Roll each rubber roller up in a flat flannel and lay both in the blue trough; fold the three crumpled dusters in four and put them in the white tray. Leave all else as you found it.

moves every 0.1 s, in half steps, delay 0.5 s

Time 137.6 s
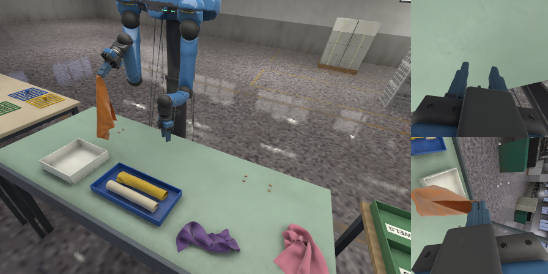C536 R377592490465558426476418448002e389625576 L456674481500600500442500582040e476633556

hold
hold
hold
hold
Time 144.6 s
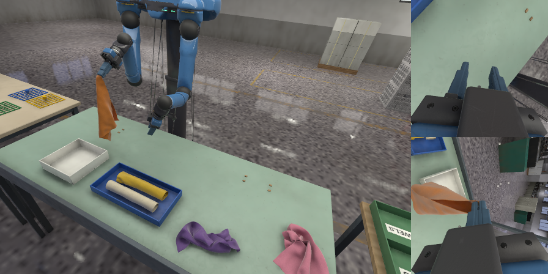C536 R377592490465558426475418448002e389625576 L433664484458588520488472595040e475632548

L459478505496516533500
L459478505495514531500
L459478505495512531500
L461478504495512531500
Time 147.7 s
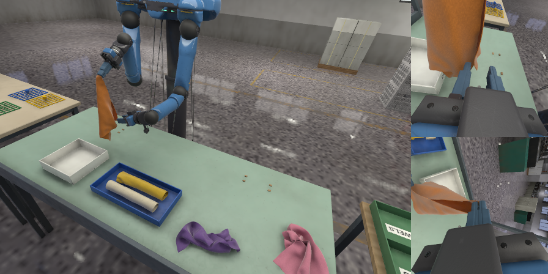C536 R377592490465558426475418448002e389625576 L390654493415535540542500591032e470630544

hold
hold
L500498500
hold
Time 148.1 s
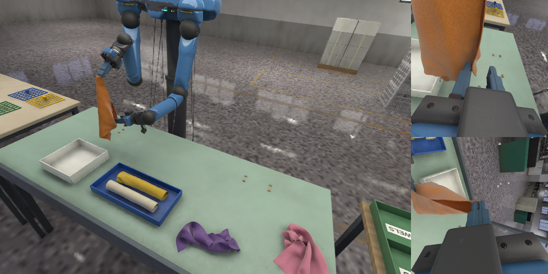C536 R377592490465558426475418448002e389625576 L386656495415535540542500591032e469630545

hold
hold
L499500498500500500494
L499500498500500500487
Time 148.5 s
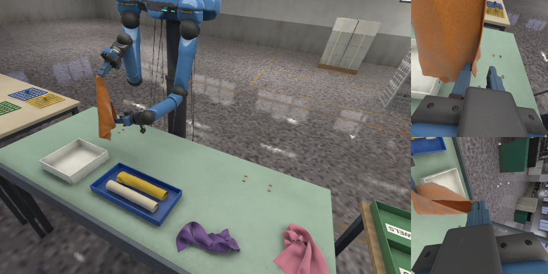C536 R377592490465558426475418448002e389625576 L384656496415535539542500591032e468630545

L497500499
L497500499500500500481
L497500499
L497500497500500500486
hold
L499500498500500500495
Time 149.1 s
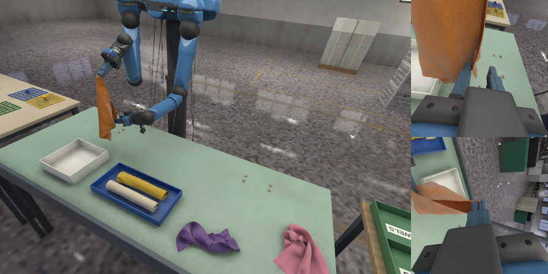C536 R377592490465558426475418448002e389625576 L384656496415535539542500591032e468630545

L499500498
L497498497
hold
hold
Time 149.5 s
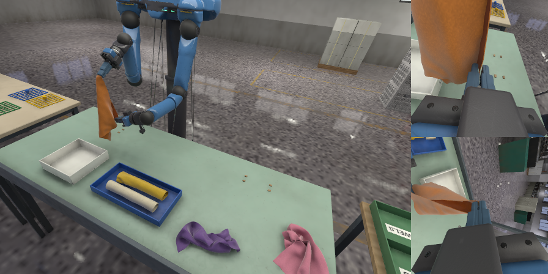C536 R377592490465558426475418448002e389625576 L384657495415535540542500591006e468630544

hold
hold
hold
R499500503498504492500 L506498498497500499500
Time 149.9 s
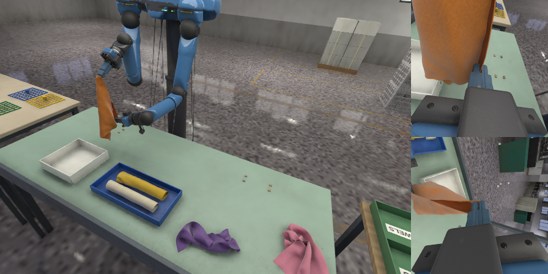C536 R377592490465558426475418448002e389625576 L383657495415535540542500591002e467630544

R496502506495508485500 L511498496495498497500
R494504506494512481500 L515496495494498496500
R494504508493514479500 L515496495494498496500
R492504509493514479500 L516496493492496494500
R492506507493516477500 L518496492492496494500
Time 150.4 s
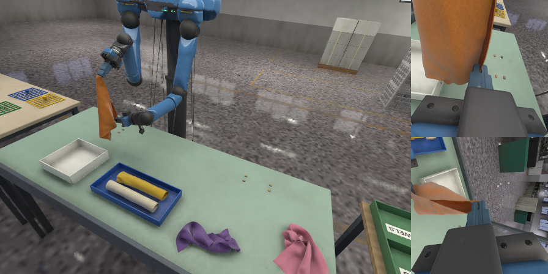C536 R377592490465558426475418448002e389625576 L383656495415535540542500591002e467630543

R492506507492516475500 L518496492492496494500
R492504509491516473500 L520496491492496494500
R492504509491518473500 L520494491491496492500
R492506509493520473500 L520494491491498492500
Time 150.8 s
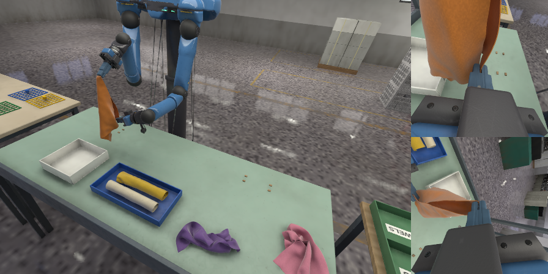C536 R376592491467559426460420454002e388625576 L386656493415539537541502591002e468630545

R492506509493520473500 L521494493490498495500
R492506509491518473500 L521494493490496495500
R492506509491518473500 L518494492491496492500
R492506509493520473500 L518492492491496492500
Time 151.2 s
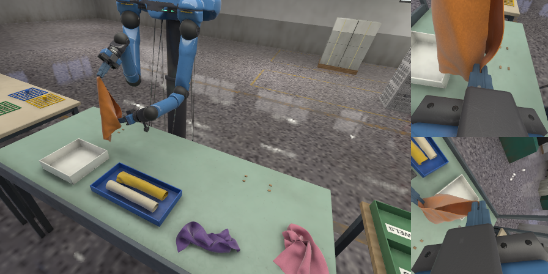C536 R374594492469560426441427465002e387626578 L390655491416545531538507592002e470631547

R492508507493520473500 L518492492492496494500
R492508507493518473500 L518492492492496494500
R494508506493518473500 L519492494490496495500
R494508508493520473500 L519492494489496493500
